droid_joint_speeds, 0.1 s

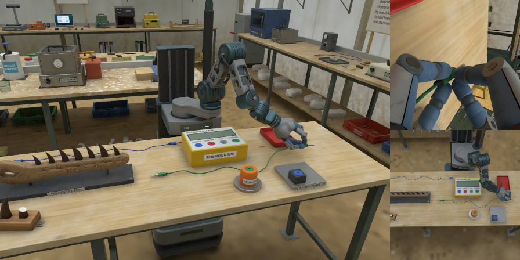R joints -42 27 28 125 -44 -8 -5, 533 446 75, 25 78 -57, 79 17 59, 8, tips 0 -20 156, 12 0 153, 0 7 152, -20 0 156. Torso joints 577. Base. Camera 1512 -336 695, -86 24 -44, 26 97 1

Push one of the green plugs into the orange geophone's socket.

[0.04, -0.13, -0.54, -0.35, 0.52, 0.87, -0.11, 1.00, 0.000, 0.000, 0.000, 0.000, 0.000, 0.000, 0.000, 0.000, 0.000, 0.000, 0.000, 0.000, -0.001, 0.000, 0.000, 0.00]
